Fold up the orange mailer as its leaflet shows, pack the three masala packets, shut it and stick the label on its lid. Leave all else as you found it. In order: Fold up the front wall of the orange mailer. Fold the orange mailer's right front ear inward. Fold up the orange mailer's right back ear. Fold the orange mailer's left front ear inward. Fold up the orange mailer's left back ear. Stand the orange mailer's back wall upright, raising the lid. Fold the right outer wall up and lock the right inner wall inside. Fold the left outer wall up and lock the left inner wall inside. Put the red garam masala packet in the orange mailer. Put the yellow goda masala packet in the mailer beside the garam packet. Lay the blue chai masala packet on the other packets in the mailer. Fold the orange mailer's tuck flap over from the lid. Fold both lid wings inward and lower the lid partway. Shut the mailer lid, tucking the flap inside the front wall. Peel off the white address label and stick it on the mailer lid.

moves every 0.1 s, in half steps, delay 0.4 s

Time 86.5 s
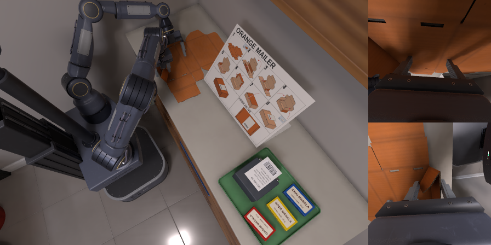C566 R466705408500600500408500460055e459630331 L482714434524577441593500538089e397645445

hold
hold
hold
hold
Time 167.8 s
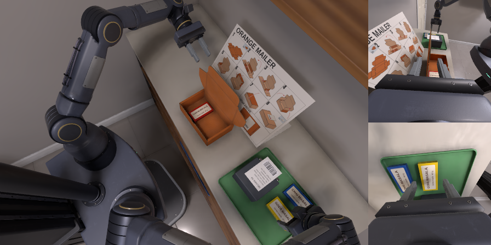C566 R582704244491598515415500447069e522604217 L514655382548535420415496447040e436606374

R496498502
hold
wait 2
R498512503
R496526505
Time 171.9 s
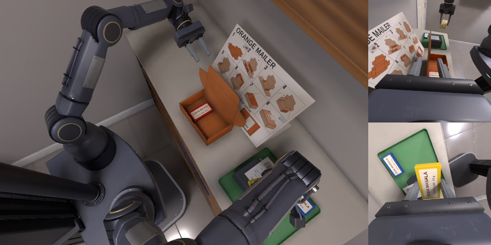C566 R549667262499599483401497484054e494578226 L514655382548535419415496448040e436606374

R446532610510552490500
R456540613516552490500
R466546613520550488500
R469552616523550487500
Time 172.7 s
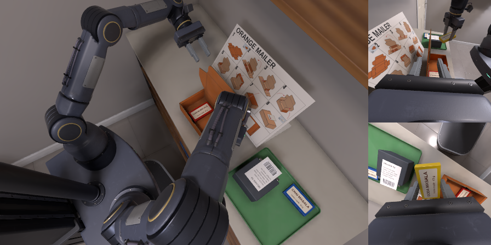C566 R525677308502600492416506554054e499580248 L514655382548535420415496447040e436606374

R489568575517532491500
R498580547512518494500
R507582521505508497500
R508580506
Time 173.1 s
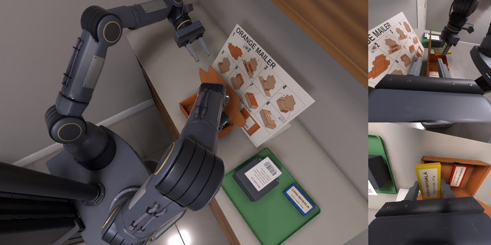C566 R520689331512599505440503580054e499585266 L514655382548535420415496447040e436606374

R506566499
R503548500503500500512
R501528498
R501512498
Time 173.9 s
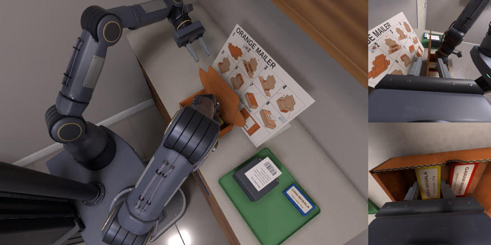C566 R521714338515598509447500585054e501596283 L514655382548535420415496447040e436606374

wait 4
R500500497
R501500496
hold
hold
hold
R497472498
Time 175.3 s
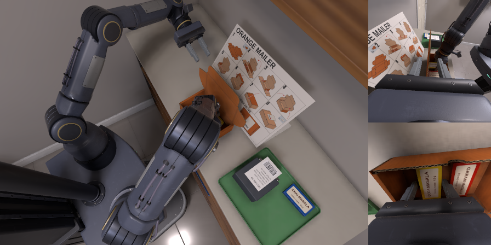C566 R521712338515598509447500585066e501595282 L514655382548535419415496447040e436606374

R561452433494464501503
R579478417493454502500
R585490412493450502500
R585496412494448501500
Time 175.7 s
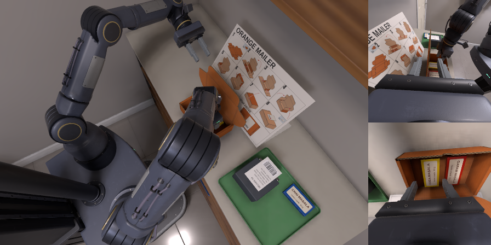C566 R523695334514599510442500581066e500587269 L513655382548534419415496448040e436606374

R584496414494448501500
R585496412494448501500
R589494410494448501500
R585494412494448501500
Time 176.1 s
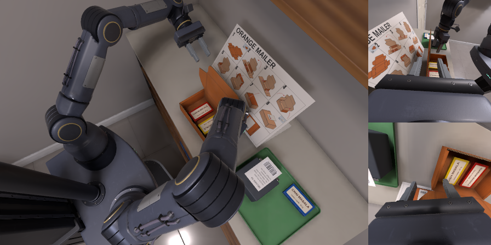C566 R541692316510599509417503555069e509588252 L514655382548535419415496448040e436606374

R585494412492448501503
R584496414492448501500
R585496412494448501500
R584496414494448501500
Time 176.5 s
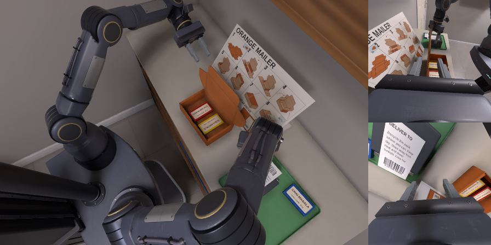C566 R559691297505600508402503521069e515592239 L514655382548535420415496447040e436606374

R584496414494448501500
R584494414494450501500
R583498415493450499500
R567520428494458498500
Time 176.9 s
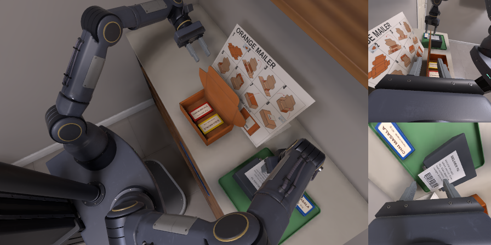C566 R578690278501600505402502482072e521599231 L514655382548535420415496447040e436606374

R549544447496468499500
R524554473497484500500e528550494
R507552491498494499500e518536497
R499530502
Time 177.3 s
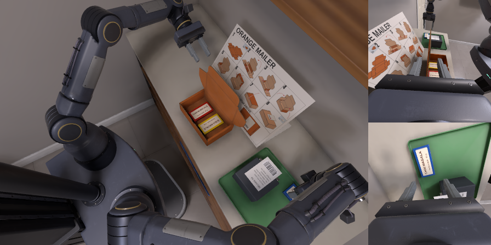C566 R595692261500600501414500450072e528609227 L514655382548535420415496447040e436606374

R496508502
hold
hold
hold
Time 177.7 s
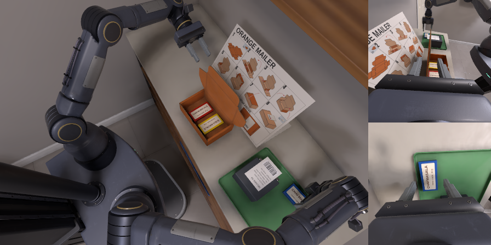C566 R599702257500600500418499443072e532616226 L514655382548535420415496447040e436606374

hold
hold
R496498502
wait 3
R498512499
R498526499
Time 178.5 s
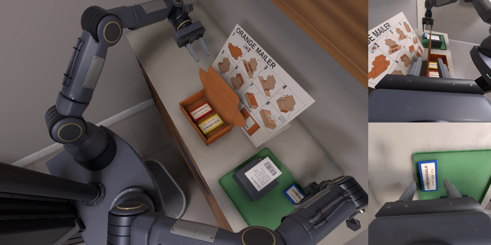C566 R598702258500600500418500443072e531616226 L514655382548535420415496447040e436606374

R498534499
R499532502500500500497
R497530500
R497526500
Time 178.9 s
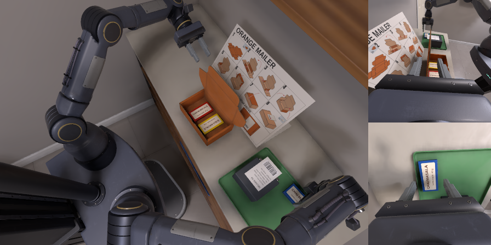C566 R599704258500600499418500443072e532617227 L514655382548535420415496447040e436606374

R498516499501500498500
R497504500501500498497
hold
R499496502500500500497
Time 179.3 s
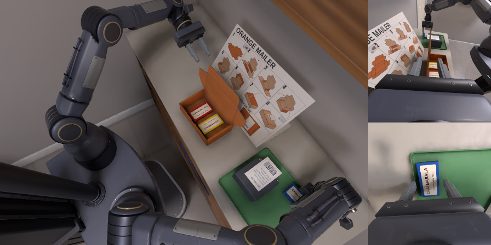C566 R599711258500600499418499443069e534621227 L514655382548535420415496447040e436606374

hold
R497498500500500500497
hold
R498498499500500500497
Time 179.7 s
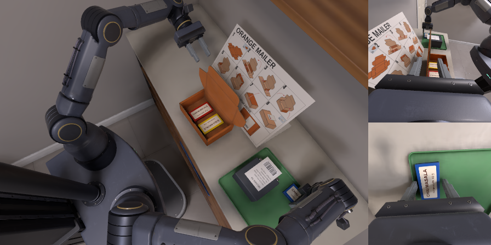C566 R599713258500600500418500443063e534621227 L514655382548535420415496447040e436606374

hold
R497498500500500500497
hold
R497498500500500500497
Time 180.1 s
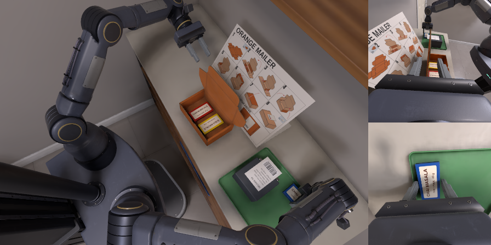C566 R599712258500600500418500443057e534621227 L514655382548535420415496447040e436606374

hold
hold
hold
R497472500
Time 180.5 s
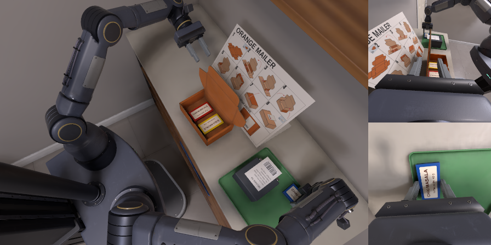C566 R599712258500600500418500443054e534621227 L514655382548535420415496447040e436606374

R497442500
R497412500
R494398501
R483392509500504500500
R461404523500510500500
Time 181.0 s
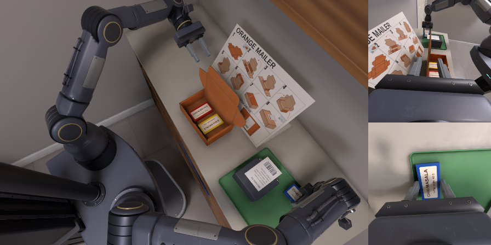C566 R599707258500600500418500443054e533618227 L514655382548535420415496447040e436606374

R428430545497518500500
R403462561497522500500
R393474571499526502500
R392476568499526502500e461454510
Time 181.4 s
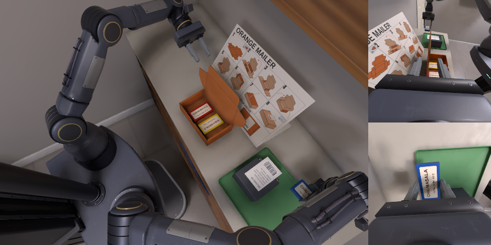C566 R595686260500600500416500446054e526607227 L514655382548535420415496448040e436606374

R390476571497526500500
R390476571497526500500
R390476574499528502500
R394480572498530503500
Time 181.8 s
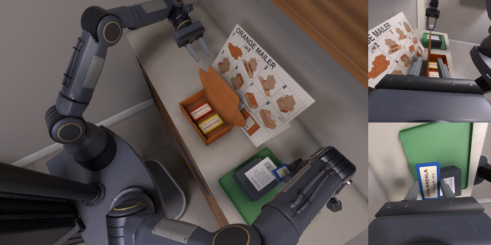C566 R574679274500600498408499462054e516594229 L514655382548535419415496448040e436606374

R393484576499532502500
R399486578499536502500
R401492582499540502500
R405500588500546500500
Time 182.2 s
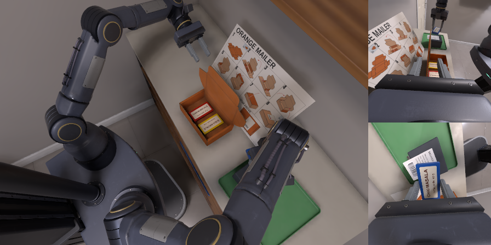C566 R551675290499600496402498482054e509586233 L514655382548535419415496448040e436606374

R414512592501554498500
R427520595501558498500
R449530590501560498500e506522579
R463538585502562497500e506526579
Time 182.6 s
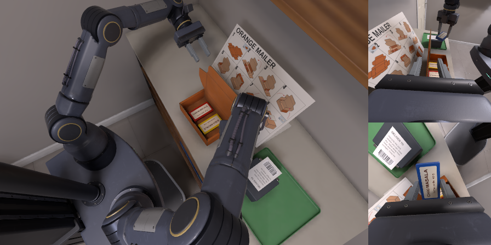C566 R530673308498600496401498511054e505584243 L514655382548535420415496448040e436606374

R475542580502562497500
R479546578502562497500
R484558572505556497500
R489570563505548497500
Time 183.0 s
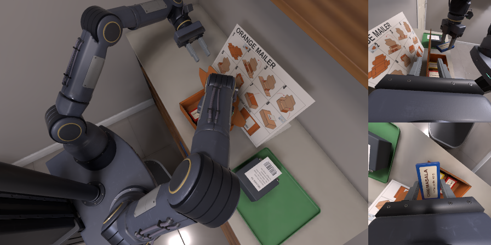C566 R518680328498600497415500552054e505587260 L514655382548535420415496447040e436606374

R497580539502530497500
R505578517501512498500
R508568503
R504548498502500501512
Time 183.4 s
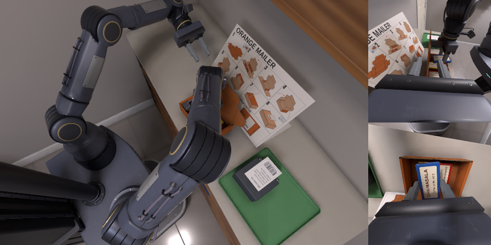C566 R515692344500600500443500582054e504594276 L514655382548535420415496447040e436606374

R501528496
R500510497
hold
hold
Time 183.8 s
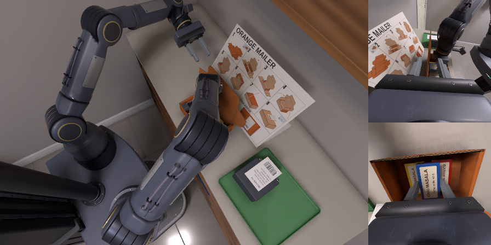C566 R516707346500600500447500585054e506601284 L514655382548535420415496447040e436606374

hold
hold
R498500499
hold
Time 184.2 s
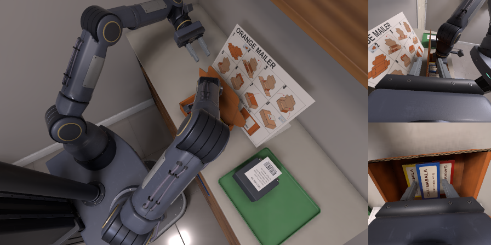C566 R516708346500600500447500585066e506602284 L514655382548535419415496447040e436606374

hold
R500498497
hold
hold
R501498496
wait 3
R497474495
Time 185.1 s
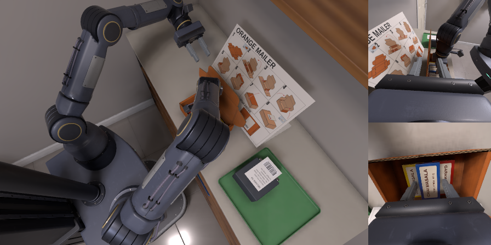C566 R516709346500600500447500585066e506602284 L514655382548535419415496447040e436606374

R493446492
R491422485500496497500
R495414471495488496494
R502414440491472493500
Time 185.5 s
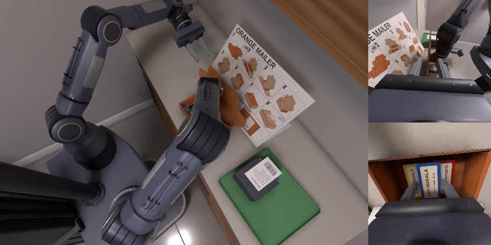C566 R516707346500600500447500585066e506601283 L514655382548534419415496447040e436606374

R507424411486458489488
R509434395483450486500e487452420
R513438393483448486494
R515440394482448488500
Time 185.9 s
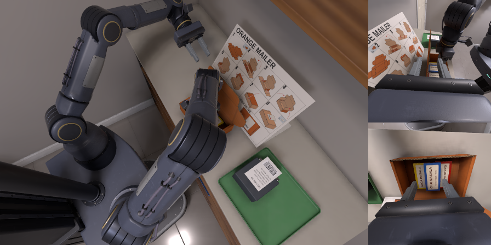C566 R515690339503600497439504579059e502591274 L514655382548534419415496448040e436606374

R517440396482446488495
R520444404486446489500
R527450412489446491496
R534458428495444496500
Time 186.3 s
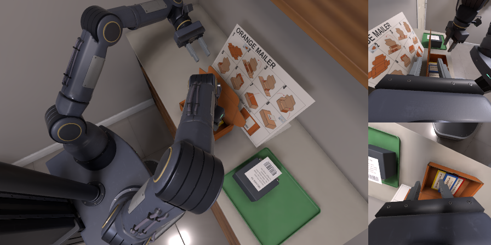C566 R518676317516598489415519549048e498581255 L514655382548534419415496448040e436606374

R543472450502444501500
R554488474508446509500
R561502497515448517500
R565516524521454525500
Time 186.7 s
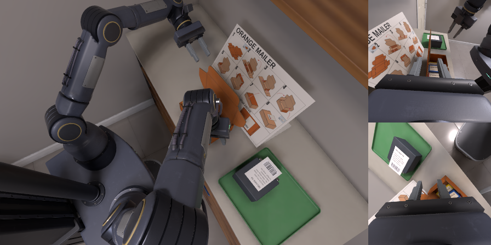C566 R523665299526596491404527511039e490575236 L514655382548535419415496448040e436606374

R569528542526458528497 L500500497
R569534552526462531500 L507504485
R569536558528464532500 L514510470
R558536559526468531500 L517512462e514494483
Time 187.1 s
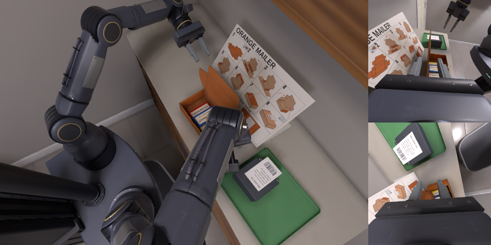C566 R536665298515598509404517477039e492576229 L514655382548535420415496447040e437606374

R542532559524472527500 L518512461501500498500e516494482
R510526559516482515500 L517514462
R482518555506492505500 L516514464
R467510551 L514512463500500497500
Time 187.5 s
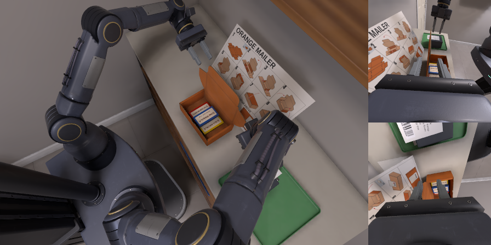C566 R551673310487595529411501454036e512589235 L517657377548534420415496447040e438605372

R472506539498500499464 L515510466500500497460
R483504522 L510508477
R494502508 L505504491
R497502500 L500502497
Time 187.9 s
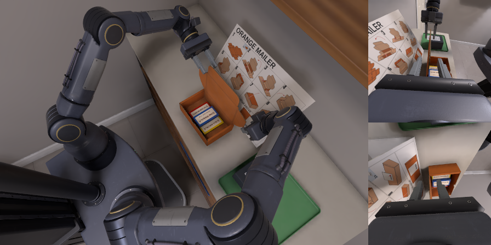C566 R550678322477591534415498447036e520597242 L521660369549534420415498447040e440604369

hold
hold
hold
L492500497512500482500
